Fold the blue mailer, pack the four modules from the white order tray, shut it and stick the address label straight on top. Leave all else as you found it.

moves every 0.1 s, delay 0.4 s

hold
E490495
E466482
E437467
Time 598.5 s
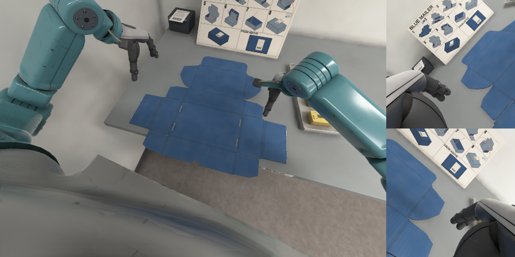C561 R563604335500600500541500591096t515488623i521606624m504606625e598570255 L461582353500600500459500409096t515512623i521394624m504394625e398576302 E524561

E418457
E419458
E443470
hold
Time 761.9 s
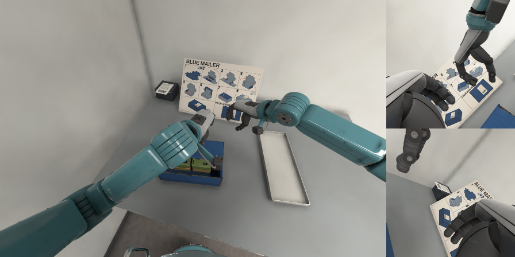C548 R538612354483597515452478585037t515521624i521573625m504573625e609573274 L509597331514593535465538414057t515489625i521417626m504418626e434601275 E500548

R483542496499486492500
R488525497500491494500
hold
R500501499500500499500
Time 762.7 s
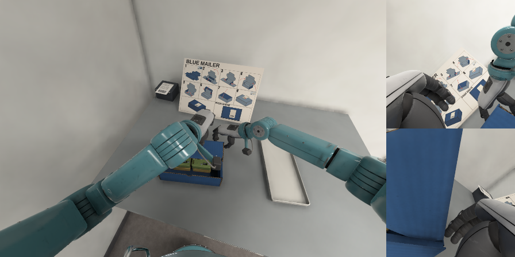C548 R530643354489599509424486564037t515521624i521573625m504573625e596580280 L509597331514593535465538414057t515489625i521417626m504418626e434601275 E500548

R500508493 L500523497
R499506493 L499526495
R499503495 L499529492
L499530491
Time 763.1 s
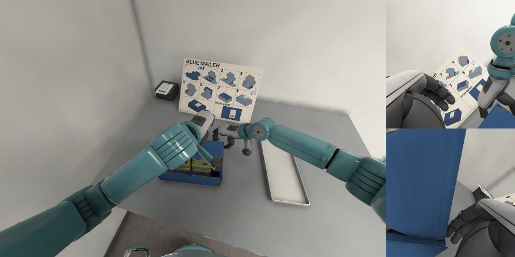C548 R530644354490599509425486564037t515521624i521573625m504573625e596580280 L509599331514593535465537414057t515489625i521417626m504418626e434601274 E500548

Ri500499500 L499531492
L499532494e491506486
L499532495e491505488
Ri500498500 L499532497
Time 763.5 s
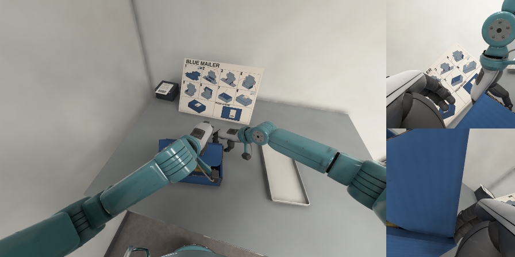C548 R530646352490599509425486564037t515521624i521574625m504573625e597581279 L509609328514593535465537414057t515490625i521417626m504418626e431605269 E500548

L499532498
Ri501498500 L499531498t500496500
L498521493t500494500
Ri501497500 L498511488t499493499
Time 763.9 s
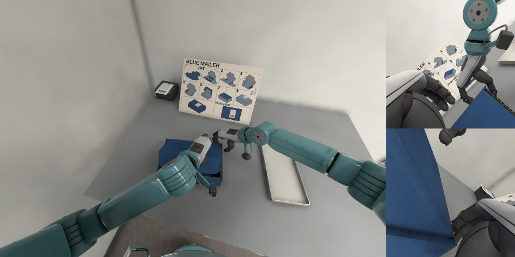C548 R530646351489599509425486564037t515521624i521574625m504573625e597581279 L508622325514593534465537414059t515492625i521417626m504418626e427607263 E500548

L498505484t499493499
L498504483
L498511488t500501501
Ri500500499 L499520494e497501493
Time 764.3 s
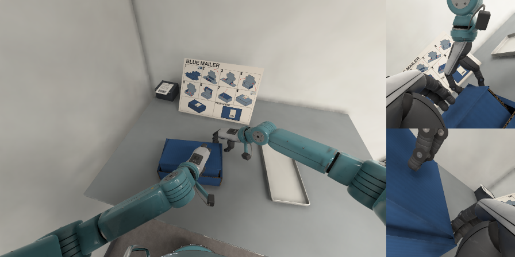C548 R530646351489599509425486564037t515521624i521573626m504573625e597581279 L508632322514593534465537414059t516492624i521417626m504418626e426609257 E500548

Ri500501500 L500527497t500502501e498501495
L500526499t500501500i500501500m501501500
Ri500501500 L500516500
R500500500 L500507500
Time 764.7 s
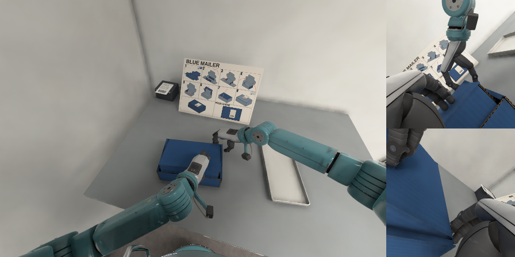C548 R530646351489599509425486564036t515521624i521571626m504573625e597581279 L507635317515593535465538414056t515487624i521416626m504416626e424611252 E500548

Lm501501500
L500504500
hold
Lm500502501
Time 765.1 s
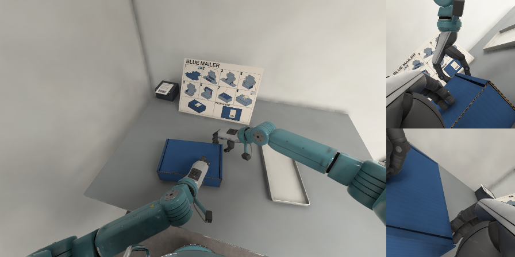C548 R530646351490599509425486564036t515521624i521572625m504573625e597581279 L507643317515592536465539415057t515489625i521417626m504416625e424611250 E500548

hold
R503492502t500505500i500496500m500495500 L499492500t500495500i500505500m500506501
R507478505499499500500 L497471499t500489500i500511500m500511501
R508463502497498498500i500499500m500499500 L488454501t500488500i500512500m500512500
R505455494493497496500t500511498i499494499m500497499 L475454503t500489500i500511500m500512500e479491513
R501452487490496494500t500501500i500499500m500499500 L465459506t500497500i500506500m500506500e471487514
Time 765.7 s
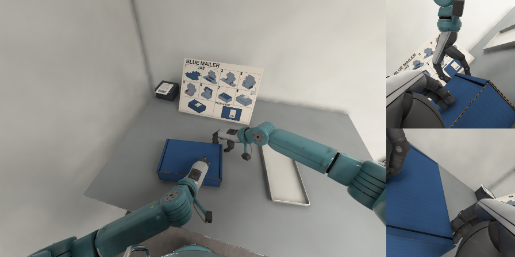C548 R530646351490599509425486564036t515521624i521572625m504573625e597581279 L507643316515592536465539415057t515489625i521417626m504416625e424612250 E500548

R499451483487495493500t500503499i500498500m500498500 L461461508t500497500i500504500m500504500e468485512
R498450481486494493500t500496501i500501501 L469470506t500498499i500503499m500502499e475488508
R498450480486494493500 L485485502t501493499i500505499m500503499e488494504
R498450480487494492500 Lt500499500i500501500m500501500
